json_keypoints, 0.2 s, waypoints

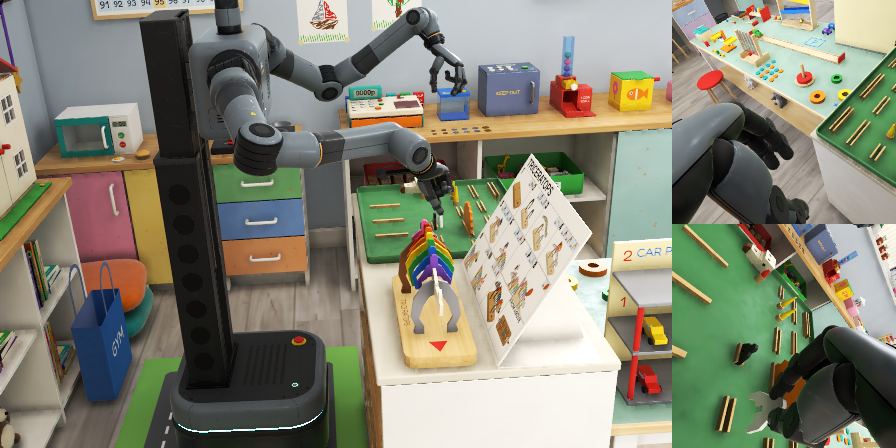R 554 -261 99, 31 -5 -95, 31 95 6, 0, tips 15 33 123, 24 55 125, 6 44 68, -13 40 60. L 633 275 255, -22 -24 -95, -92 36 12, 42, tips 17 -17 124, 26 -76 125, 6 -76 124, -13 -40 66. Base. Camera 344 -1961 814, -2 92 -40, 100 0 -6
{"right": {"points": [516.1, -255.0, 213.3, 550.4, -270.3, 98.9, 556.7, -251.2, 100.0], "thumb": [15.5, 32.7, 123.1], "index": [24.2, 54.8, 124.6], "middle": [5.6, 44.0, 68.4], "ring": [-13.3, 40.5, 60.2]}, "left": {"points": [658.7, 303.9, 368.3, 604.1, 286.0, 258.5, 661.7, 263.5, 251.1], "thumb": [17.0, -17.4, 123.7], "index": [26.2, -76.2, 125.0], "middle": [5.6, -76.3, 124.5], "ring": [-13.1, -40.4, 66.2]}, "base": [0.0, 0.0, 0.000]}

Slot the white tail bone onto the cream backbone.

{"right": {"points": [516.5, -255.0, 216.3, 550.7, -270.2, 101.8, 557.0, -251.0, 103.0], "thumb": [17.4, 42.6, 120.0], "index": [23.2, 44.9, 120.5], "middle": [5.6, 44.0, 66.1], "ring": [-13.2, 41.5, 57.9]}, "left": {"points": [658.8, 303.8, 368.3, 604.2, 286.0, 258.4, 661.7, 263.5, 251.1], "thumb": [16.9, -17.0, 123.7], "index": [26.7, -76.2, 125.0], "middle": [5.6, -76.8, 124.4], "ring": [-13.2, -40.4, 66.3]}}
